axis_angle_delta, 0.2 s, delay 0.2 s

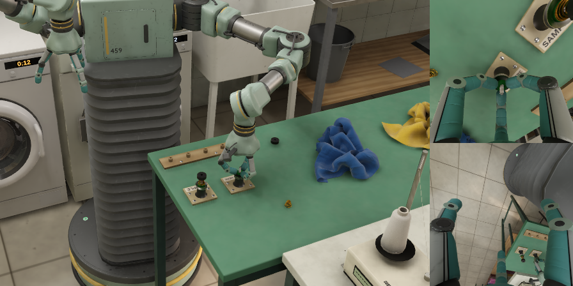R 262 -193 258, 0 0 -100, 0 100 0, 142, tips 0 -82 147, 71 41 147, -71 41 147. L 519 258 44, 0 0 -100, -24 -97 0, 15, tips 0 17 132, 13 -8 131, -12 -7 131. Camera 1793 -159 1118, -78 21 -59, 23 97 4

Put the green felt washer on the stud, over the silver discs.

right position: 0.0 0.0 0.0
left position: 0.0 0.0 -0.3; gripper: 0.0; thumb: 0.0 -0.2 -0.1; index: -0.3 0.2 -0.1; middle: 0.2 0.2 -0.1
